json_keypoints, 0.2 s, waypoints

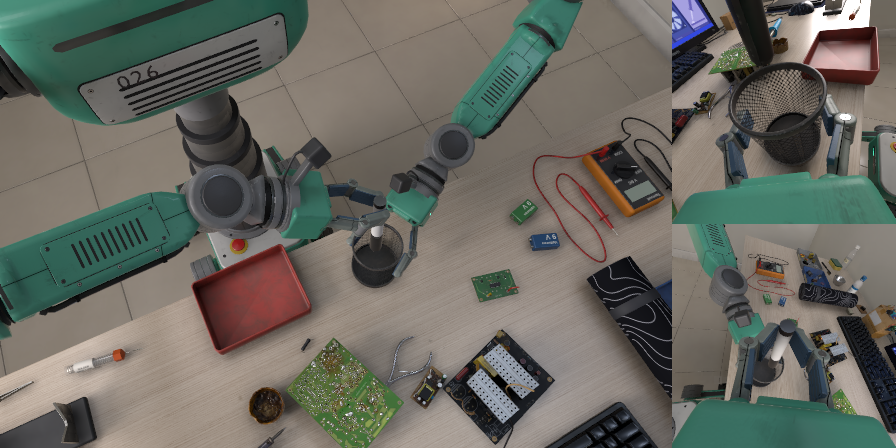R 406 149 235, 24 87 -44, 97 -22 10, 17. L 411 155 57, 43 -84 -34, -89 -46 0, 79. Camera 657 -19 843, -38 16 -91, 43 90 -2
{"right": {"points": [377.2, 44.8, 288.3, 388.1, 152.6, 233.6, 423.8, 144.6, 237.2]}, "left": {"points": [359.2, 254.8, 98.8, 366.7, 132.0, 57.4, 454.4, 177.0, 57.5]}}

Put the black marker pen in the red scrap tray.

{"right": {"points": [382.1, 31.9, 295.4, 389.0, 138.0, 237.8, 418.5, 135.2, 244.1]}, "left": {"points": [359.0, 255.4, 99.1, 350.0, 124.2, 57.8, 470.9, 186.1, 57.8]}}
